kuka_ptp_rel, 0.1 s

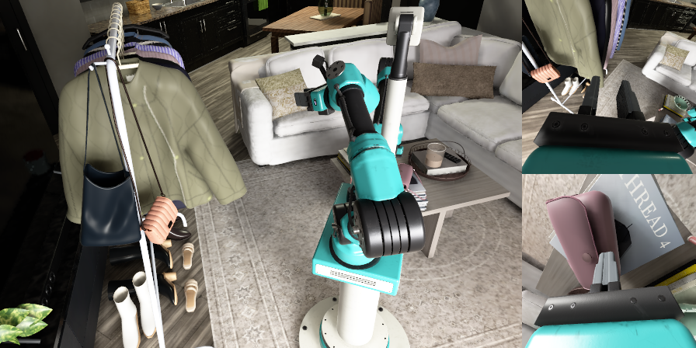R joints 87 41 113 -22 20 29, -35 -706 225, -12 21 -97, 99 -7 -13, 0. L joints -66 -35 125 120 -51 50, 209 135 941, 87 -40 -27, -42 -91 -1, 29. Camera -84 1087 1360, 35 -75 -56, -92 -38 -7

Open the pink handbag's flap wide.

R: PTP_REL {A1 -0.01, A2 0.47, A3 0.69, A4 -5.55, A5 -0.01, A6 4.73}
